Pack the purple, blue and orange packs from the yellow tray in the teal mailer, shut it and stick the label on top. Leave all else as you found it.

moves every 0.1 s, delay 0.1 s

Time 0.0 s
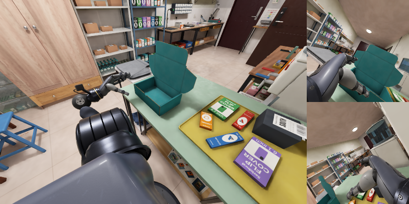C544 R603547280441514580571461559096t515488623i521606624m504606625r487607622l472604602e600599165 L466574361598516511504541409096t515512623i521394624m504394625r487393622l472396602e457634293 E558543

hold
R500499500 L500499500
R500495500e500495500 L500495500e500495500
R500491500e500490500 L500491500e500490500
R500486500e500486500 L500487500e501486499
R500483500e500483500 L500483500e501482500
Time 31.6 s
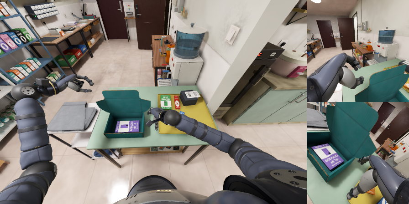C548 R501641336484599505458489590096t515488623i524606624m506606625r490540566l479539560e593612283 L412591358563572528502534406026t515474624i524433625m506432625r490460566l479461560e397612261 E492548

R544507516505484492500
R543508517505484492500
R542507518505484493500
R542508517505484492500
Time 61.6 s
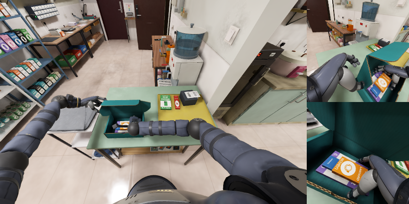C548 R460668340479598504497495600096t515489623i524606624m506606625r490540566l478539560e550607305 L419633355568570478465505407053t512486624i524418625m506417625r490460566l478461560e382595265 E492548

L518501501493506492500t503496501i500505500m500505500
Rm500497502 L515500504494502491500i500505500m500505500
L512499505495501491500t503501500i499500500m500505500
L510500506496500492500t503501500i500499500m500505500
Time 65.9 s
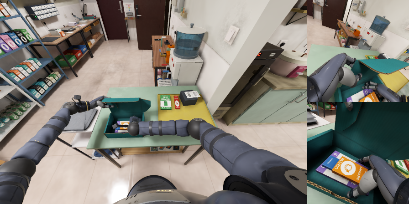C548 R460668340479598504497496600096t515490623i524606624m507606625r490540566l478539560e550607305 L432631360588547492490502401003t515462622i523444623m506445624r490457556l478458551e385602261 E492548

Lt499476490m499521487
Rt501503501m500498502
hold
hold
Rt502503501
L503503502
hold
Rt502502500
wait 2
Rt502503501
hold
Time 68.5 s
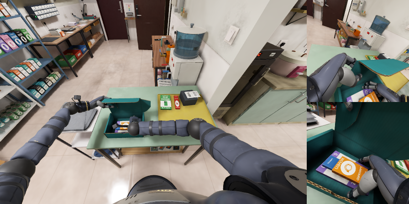C548 R460668340479598504497496600096t515490623i524606624m506606625r490540566l478539560e550607305 L432631359588547492490502401005t514464622i523444623m506445625r490457556l478458551e385602261 E492548

L500503498t500502500i501497501m500497500
L497502498t500503500i501496501m500497500
Rt501503501 L492502498t501511501i501487501m500485500r500502503l501502502
L486502498t501522501i501476501m500478499r500503504l500501503
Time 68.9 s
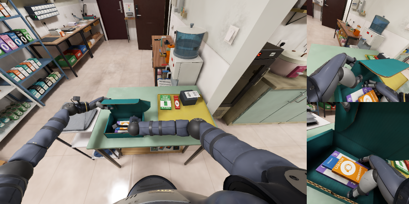C548 R460668340479598504497496600096t516490623i524606624m507606625r490540566l478539560e550607305 L431631357588547492489502401014t514469623i524439624m506439625r490457556l478458551e384602260 E492548

R500513499 L480502498t502533500i501466500m500468498r500502506l501502505
R500504499 L478503498t501536498i499470500m500472499l500501503
R500492499t501502500 L478502498t500526498i499481499m500476500r500501503
R500473501t500499500 L480502498500499505500t500511499i499492500m500486501r500500502l500500502
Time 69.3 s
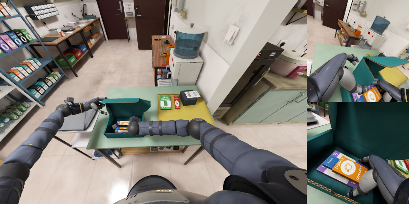C548 R460667339480598503497497600096t516492623i524606624m507607626r490540566l478539560e550606304 L423631355588547492490502401089t515506623i524401625m506404624r490460562l478460556e383601257 E492548

R500455500t499496500m500500499e506483513 L482502496501498511500t500502500i500496500r500500502
R500449494e504481514 L486502493501498515500i500497500r500500502
R500452488t499498500m500502499e502485511 L487503489501498518500r500500502l500500502
R511462486501500502500e513491507 L490504478501497518500
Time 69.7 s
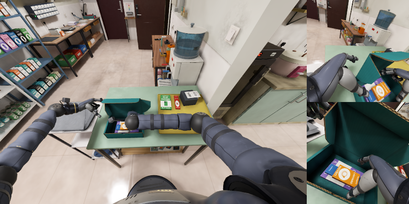C548 R460649338479598502497498600096t515488623i524606624m507605626r490540566l478539560e552601309 L416633353579562494492501400096t515512623i524395625m506394625r490460565l478460558e379597254 E492548

R526472487502501504500e530495502 L496506463500497517500l501501502e472472460
R540481491502501505500e544498497 L502505451500497517500l501501501
R549488495503501506500e553498492 L505504446501497516500
R552492499503502506500e558496488 L507505446501497516500
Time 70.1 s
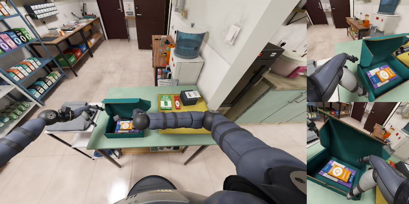C548 R473637333473596505498494600096t515488623i524606624m507606626r490540566l478539560e564598310 L413636336560580498497500400096t515512623i524396625m506394625r490460566l479461560e368585239 E492548

R551493500503502506500e558493484 L509505449500498516500
R546493500503501506500e554491482 L520505466500499514500
R541494500503501505500e548490480 L531506487500499512500
R539495502503501505500e544487479 L537506502500498511500
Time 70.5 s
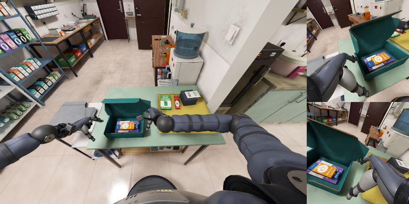C548 R493633333465593511501489599096t515488623i524606624m507606626r490540566l478539560e589595304 L419638318540592501500501400096t515512623i524396625m506394625r490460566l479461560e362569226 E492548

R541494510503502506500 L543507511500497512500
R539494519503502507500 L547508517501498511500
R523495533503501507500 L541508524501498509500
R506497545503501506500e502492503 L530511529500499506500
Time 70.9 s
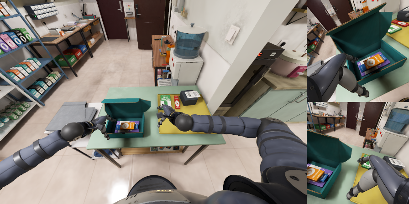C548 R509631339456589516505485599096t515488623i524606624m507606626r490540566l478539560e608589293 L437641323525597502503502400096t515512623i524396625m506394625r490460566l479461560e369589236 E492548

R495499551503501505500e490496512 L520513533500500503500
R492499549502501504500 L512513531
R494498539502501503500 L506507518
R497498527502501503500
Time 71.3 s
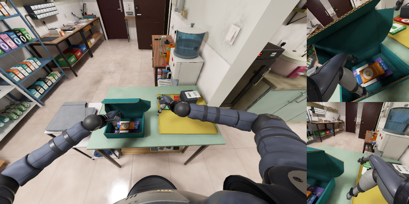C548 R508630360450585519507482598096t515488623i524606624m507606626r490540566l478539560e606587296 L445647336521598502503501400096t515512623i524396625m506394625r490460566l479461560e381602249 E492548

R499499513 L501499499
hold
R499500501
hold
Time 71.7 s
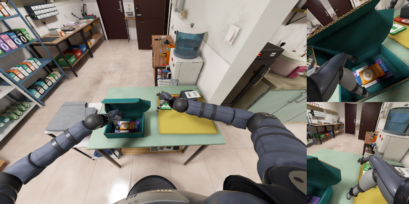C548 R507630365449583521508481598096t515488623i524606624m507606626r490540566l478539560e604587298 L445647337521598503503502400096t515512623i524396625m506394625r490460566l479461560e381602251 E492548

hold
hold
R501500499
R501501499
hold
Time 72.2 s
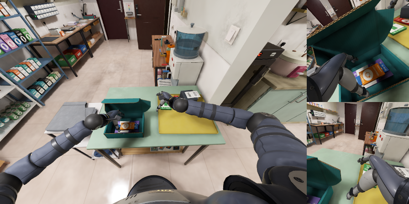C548 R507630365449583521508481598096t515488623i524606624m507606626r490540566l478539560e603587298 L445647337521598503503502400096t515512623i524396625m506394625r490460566l479461560e381602251 E492548

hold
hold
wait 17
Re499507497
Re497518491
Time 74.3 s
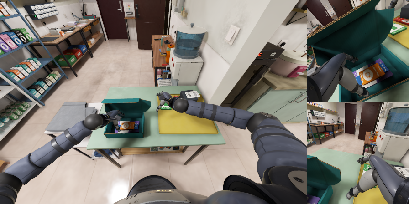C548 R507630365449583521508481598096t515488623i524606624m507606626r490540566l478539560e604587298 L445647337521598503503502400096t515512623i524396625m506394625r490460566l479461560e381602251 E492548

Re495525487
Re493527485
Re491527485
Re489527484
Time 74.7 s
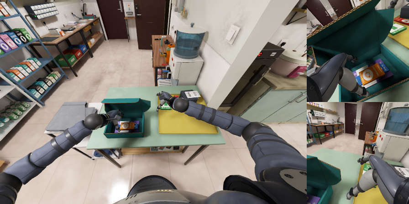C548 R507629365449583521508481598096t515488623i524606624m507606626r490540566l478539560e602596293 L445646337521598503503502400096t515512623i524396625m506394625r490460566l479461560e381602251 E492548

Re486527483
Re484527483
Re482527483
Re481525483
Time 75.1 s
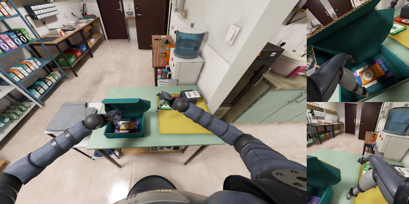C548 R507630365449583520508481598096t515488623i524606624m507606626r490540566l478539560e596608286 L445647337521598503503502400096t515512623i524396625m506394625r490460566l479461560e381602251 E492548

hold
Re494506495
hold
hold
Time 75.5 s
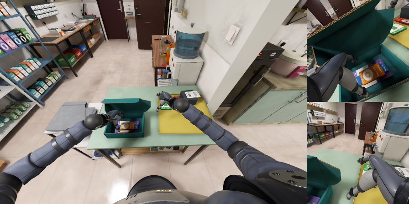C548 R507630365449583521508481598096t515488623i524606624m507607626r490540566l478539560e591615281 L445647337521598503503502400096t515512623i524396625m506394625r490460566l479461560e381602251 E492548

hold
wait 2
R498500507501501500500t500504501i499495501m500497499 L499510503
R497501515t500506502i499495502m500497500 L499521506
R496502518501500500500t500518504i499490503m500491501r500500498l501501498 L499529505
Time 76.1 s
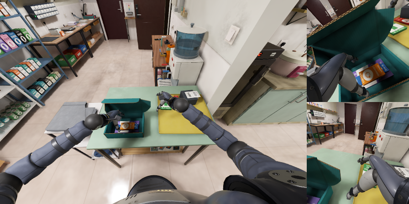C548 R507630367449583522509480598096t515488623i524604625m507606625r490540566l478539560e590616282 L445648337521598503503502400096t515512623i524396625m506394625r490460566l479461560e382603251 E492548

R496501518501500500500t500504501i500498500m500498500r500500501l501500500 L499531503
R495501516501501500500t500512502i500494501m500494500r500500499l500500498 L500528500
R495500514t500493498i501504498m500502499r500500501l500500501 L500523499
R493501509t500499500i500505499m500497500l500501500 L500518500
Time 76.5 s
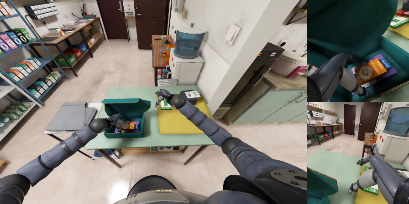C548 R505630374449583523509479597082t515500626i523595627m507600626r490540565l479539559e586615285 L445661338521598502503502400096t515512623i524396625m506394625r490460566l479461560e385607249 E492548

R492500504501500500500t500491498i501508498m500503500l500500501 L500515500
R492500501t500495499m500502500 L500513500
R493500500 L500512499
R493500500 L501509499
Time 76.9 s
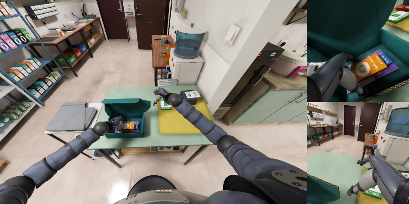C548 R502631377449583524509478597090t515495625i524599627m507601626r490540566l478539559e582615287 L445668339521598503503502400096t515512623i524396625m506394625r490460566l479461560e387609249 E492548

R493500500 Lm500499501
L500508499498500500500
R498501502
Lm500498501
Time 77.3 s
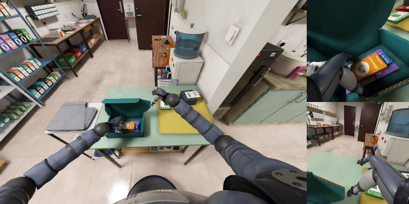C548 R499630377449583524509478597092t515493625i524599627m507601625r490540566l478539559e580616288 L445668339521598505503505400096t515513623i524396625m506395625r490460566l479461560e388610249 E492548

R500501501
hold
Lm500498501
R500502503 Lt499499500m500497501
hold
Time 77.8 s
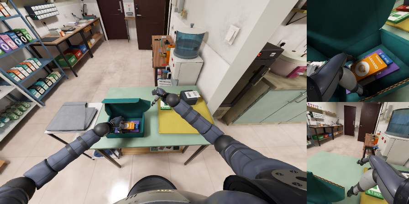C548 R499630377449583524509478597092t515493625i524599627m507601625r490540566l478539559e579616289 L445668339521598505504505400096t515513623i524396625m506395625r490460566l479461560e388610249 E492548

hold
R499501502 Lt499498500
Ri500502499 Lt500497500
Lt500495501m500497501
hold
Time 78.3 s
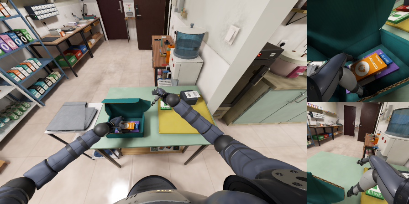C548 R499631378449583524509478597092t515493625i524598627m507601625r490540566l478539559e579616289 L445668339521598505504505400096t515512622i524395625m506394625r490460566l479461560e388610249 E492548

hold
Li500498499m499497500
R499502499t500504500i500503498m500495500 L501510500
R496502493499499501500i500503498 L500513500
R493503487497496503500t500504500i500503498m500495500 L500514500
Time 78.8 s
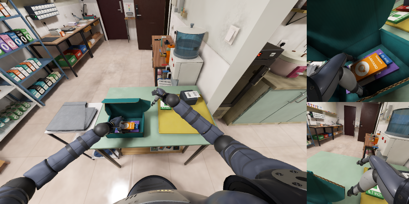C548 R499631377449583524509478597087t515495625i523596627m507599625r490540566l478539559e579616289 L445668340521598505504505400096t515512622i524396625m506394626r490460566l479461560e388610249 E492548

R492505485496491505500t500503500m500495500e514496499 Lm500496500
R490506484495486506500t500503500m500495500e519491502
R489505485494484506500t501502500i501505498m500495500 Li500496499
R486504485494484506500t502502500i501509498m500495500 L500514499
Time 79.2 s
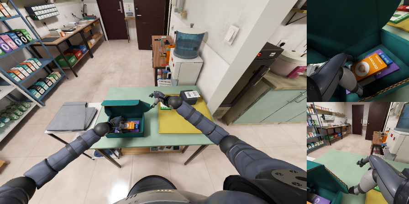C548 R495632368440580510495484599077t512502625i523595627m506592625r490540566l478539559e584615288 L445668340520598505504505400096t515513622i524396625m506395625r490460566l479461560e387610249 E492548

R484503485494485506500t503501500m500495500 Lm500495500
R482503486494485506500t503501500i500507498m500495500 Li500501500
R481502488493484506500t503501500m500495500
R480501490493484505500t503501500m500495500
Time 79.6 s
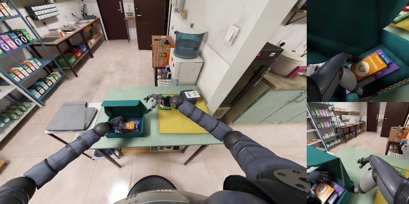C548 R488633360434574489473491596073t512506625i524603625m506586625r490540566l478539559e588610291 L445668340520598505504504400096t515512622i524394624m506394625r490460566l479461560e387610249 E492548

R479501492493484505500t503501500m500495500
R478500495493487506500t502502500m500495500 L500514499t500495501
R480499498494492507500m500495500
R482500500494497507500t502502500m500495500 Lm499498501
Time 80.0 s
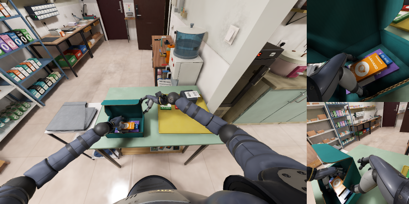C548 R479632356433567468454496589068t512508625i524604625m506580625r490540566l478539559e584607297 L445668340520598505503504400096t515513622i524395624m507392625r490460566l479461560e388610249 E492548

R485501503494499508500t503502500m500495500 Lm499499501
R487501505495500509500t503503500m500495500
R488501506495501508500t503504500i500497501m500498499
R490500506496502507500t503507500m500498499r500500499l501500499 Lm499500501
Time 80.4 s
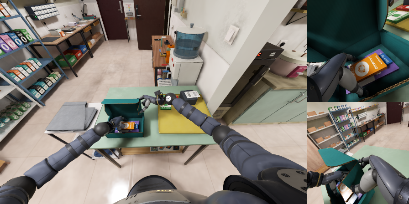C548 R473631356426555462452497588065t512509624i524604625m506574625r490540566l478539559e578610297 L445668340520598505503504400096t515513622i524395624m506392625r490460566l479461560e387610249 E492548

R493501505497504506500t503507500i500496501m500498499r500500498l501500498
R495502504498506504500i500497501 Lm499501501
R496502504498506501500t502505500i500497500m500497500r500501498
R497502504499506500500m500497500 Lt500495501
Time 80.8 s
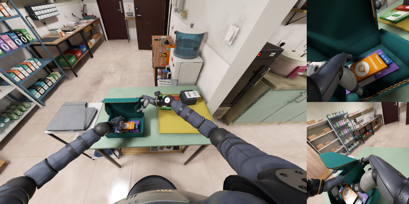C548 R470631357420548465458497591057t513514624i524599626m506573624r490540564l479539558e575612296 L445668340520598505503504400096t515513622i524395624m506392625r490460566l479461560e387610249 E492548

R497502504500507500500t502504500i500498500m500497500 Lm499502502
R497502504500507500500t502505500i500498500m500497500e504500499
R497502504499506500500m500497500
R497501504499506500500t502505500i500498500l500500499
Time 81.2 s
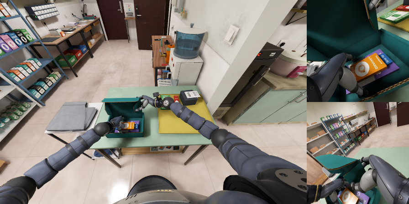C548 R470631358417548473468497595050t514517624i523595626m506569624r490541563l479539557e577613295 L445668340520598505503504400096t515513622i524395624m506392625r490460566l479461560e388610250 E492548

R497502504500507500500i500498500m500497500 Lm499503501
R497502504500507500500t502505499i500498500
R496501505500507500500i500498500m500497500
R496501505500506500500t501505499i500498499
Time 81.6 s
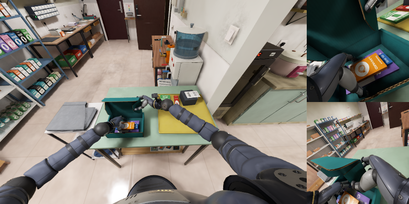C548 R469631359414548481476497597045t514519624i523593626m506566624r490541563l479539557e576614293 L445668340520598505503504400096t515513622i524395624m506392625r490460566l479461560e387610249 E492548

R496501504499506501500m500498500 Lm499504502
Rt501505500i500498500m500498500
R497501503500502500500t501506500i500498500m500498500
R496501502i500498500m500498500 L499514498
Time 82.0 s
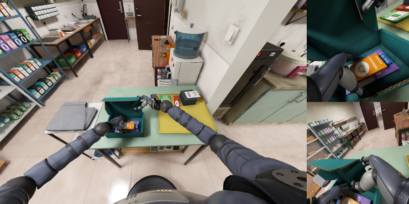C548 R469631360413547486483497599041t514521624i523590626m506563624r490541562l479539557e574617290 L445668340520598505503504400096t515513622i524395624m506392625r490460566l479461560e387610249 E492548

Rt501506499i500498500m500498500
Rt501506499i500498500m500497500 Lm499505501
R499502502i500498500 L499502502500500500500
Rt501506499i500498500m500497499 Lm499505502
